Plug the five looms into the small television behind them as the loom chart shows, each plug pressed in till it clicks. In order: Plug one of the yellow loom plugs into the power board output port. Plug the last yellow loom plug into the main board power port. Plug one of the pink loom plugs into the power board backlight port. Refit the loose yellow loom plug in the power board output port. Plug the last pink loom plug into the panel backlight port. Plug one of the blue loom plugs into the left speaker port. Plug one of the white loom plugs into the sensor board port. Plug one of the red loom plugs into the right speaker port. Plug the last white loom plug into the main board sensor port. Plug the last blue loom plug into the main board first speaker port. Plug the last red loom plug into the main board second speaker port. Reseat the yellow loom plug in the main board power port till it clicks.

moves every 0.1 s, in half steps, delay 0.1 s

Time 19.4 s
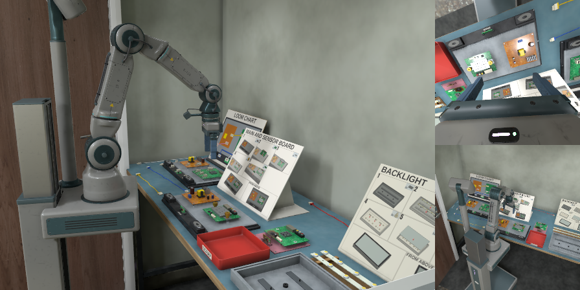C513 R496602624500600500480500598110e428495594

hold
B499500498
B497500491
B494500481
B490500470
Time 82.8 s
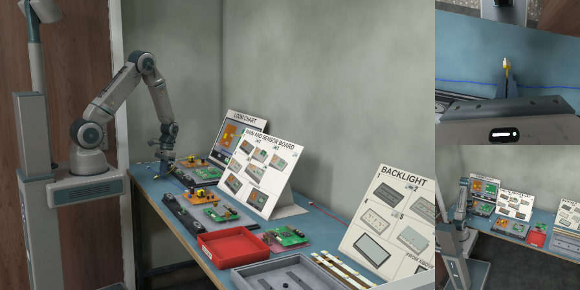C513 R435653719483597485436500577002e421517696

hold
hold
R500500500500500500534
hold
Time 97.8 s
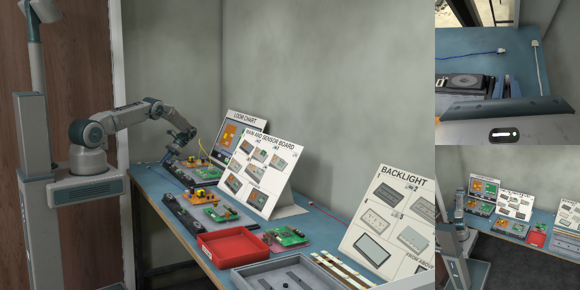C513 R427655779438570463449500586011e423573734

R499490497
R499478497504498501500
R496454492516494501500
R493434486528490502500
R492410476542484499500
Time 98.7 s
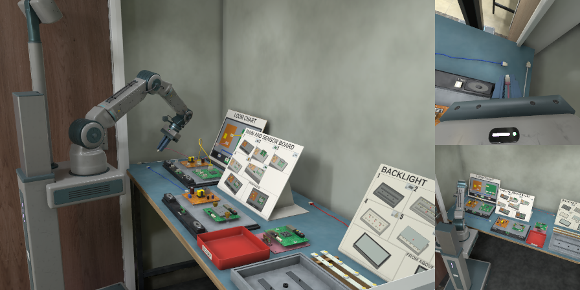C513 R425631772444581484435468569011e423537717

R535458454571462487500
R544476455572460483500
R550488457570462477500
R555506460569462472500
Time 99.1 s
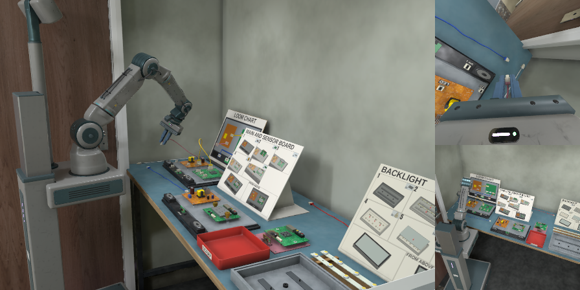C513 R432622763451586513418450527011e425520694

R561520462567462468500
R568534466564464465500
R572542471559466465500
R577548479552472465500
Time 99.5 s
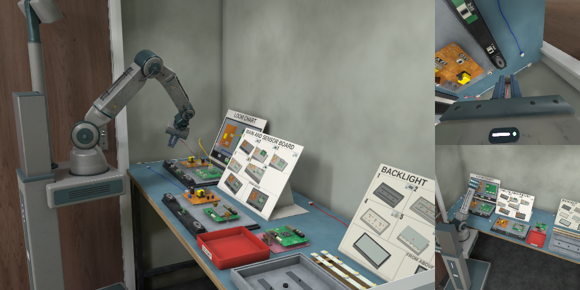C513 R444626755462583542407467482011e433519674

R578548487544478469500
R572544497530484477500
R561540502519490486500
R539528507
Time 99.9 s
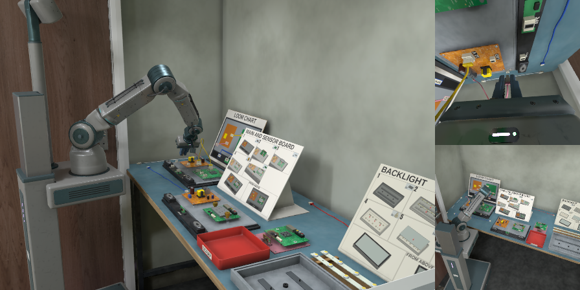C513 R460635752470573561408495460011e448535657

R524516504504500498500
R509506501
hold
R500500500
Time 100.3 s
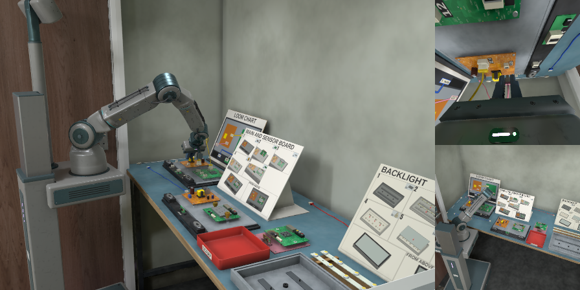C513 R466639753471572563409500458011e452541656

hold
hold
hold
hold
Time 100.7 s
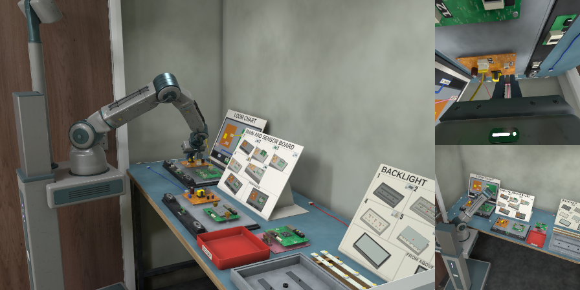C513 R466639753471572563409500458011e452541656

hold
hold
hold
hold
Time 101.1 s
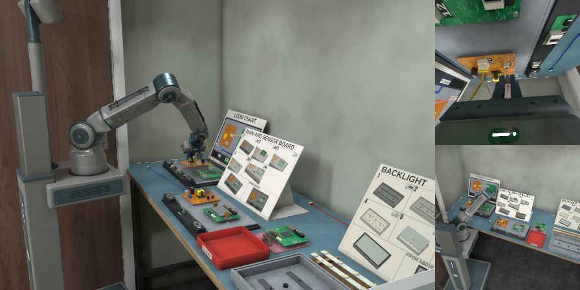C513 R466639753471572563409500458011e452541656

hold
hold
hold
R500506500499500497500
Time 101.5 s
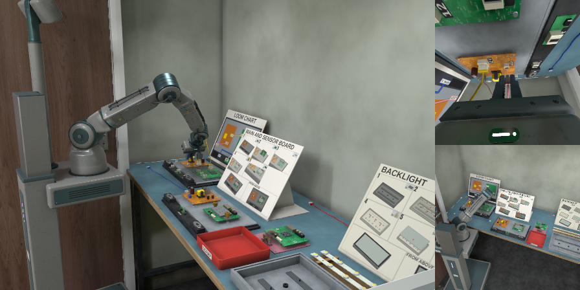C513 R466639753471572563409500458011e452541656

R500510500
R500514500498498499500
R500514500498498499500
R502514501
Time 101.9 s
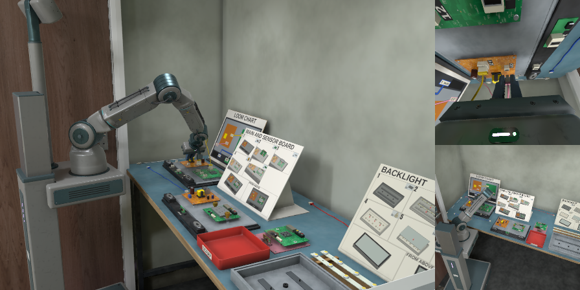C513 R466641753471572563409501458011e452542657

R500512500
R500510500
R500510500
R500514500
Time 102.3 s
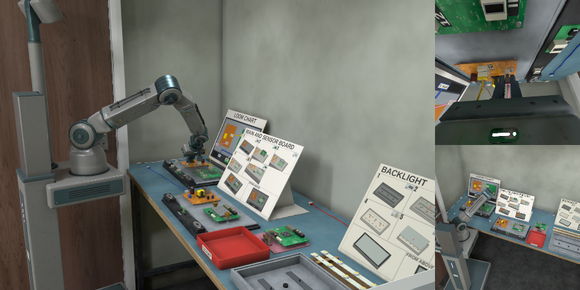C513 R466644753471573562410501457011e453544658

R500520500
R500524500
R500526500
R500520500
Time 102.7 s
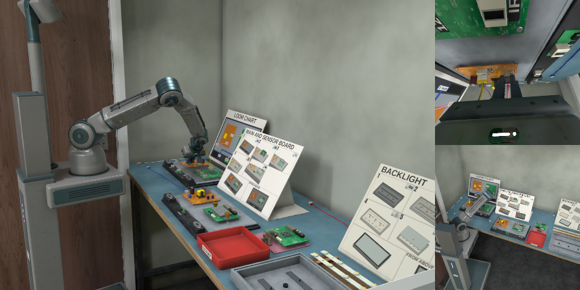C513 R466646753471572563410501457011e454546657

hold
hold
R500510500
R500502500
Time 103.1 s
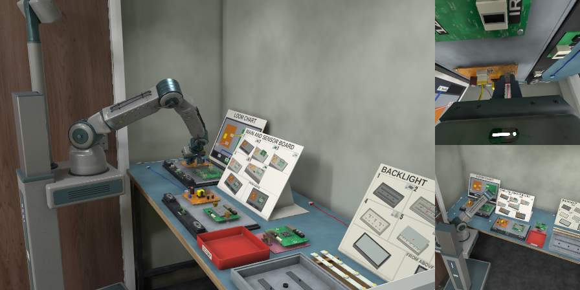C513 R466646753471571564410501457011e455547657

R500500500
R500500500498500499513
hold
hold
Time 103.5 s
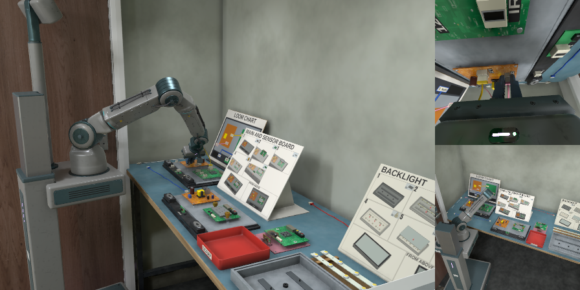C513 R466646753471573563410501457019e454545658

hold
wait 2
R502498497
R503498492
R499496483
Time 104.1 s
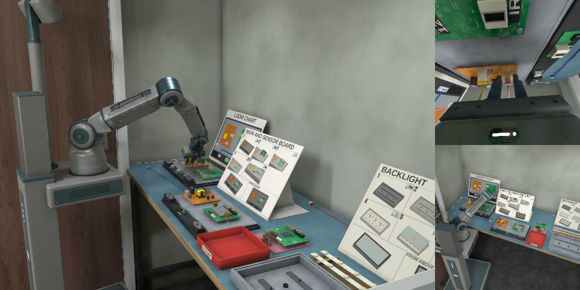C513 R466646753471573563410501457024e454545657

R492494476
R475488469
R457480467498502499500
R446462473497504501500
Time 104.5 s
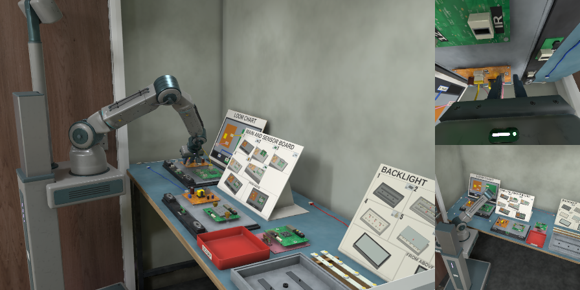C513 R463644748471573563409501458024e452543653

R446440488493506503500
R456418512491512503500
R472404534486516503500
R486412560482522502500
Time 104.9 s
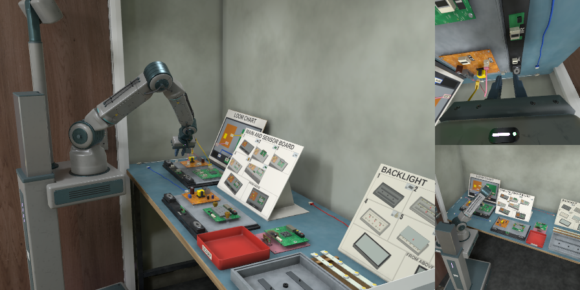C513 R453631747474575561407497464024e444530651

R500432587479528506500
R512458609477536506500
R524478619475542505500
R535492624473550504500
